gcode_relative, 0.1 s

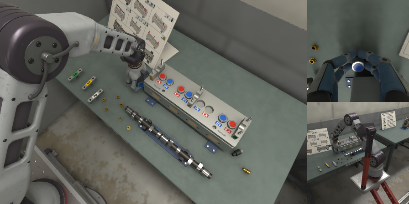R 847 105 908, 0 0 -100, 100 0 0, 2, tips 19 -10 143, 18 7 142, -18 23 147, -18 -23 147. Base. Camera 558 -249 1639, 32 28 -91, 65 -76 -1

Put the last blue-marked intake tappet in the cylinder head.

G91 G1 X0.0 Y6.9 Z0.2 A0.0 B0.0 C0.0 S12.5
M100 (thumb) 0.0 3.2 -1.5
M100 (index) 0.0 -4.3 -1.7
M100 (middle) 0.0 -4.7 -1.8
M100 (ring) 0.0 4.6 -1.7
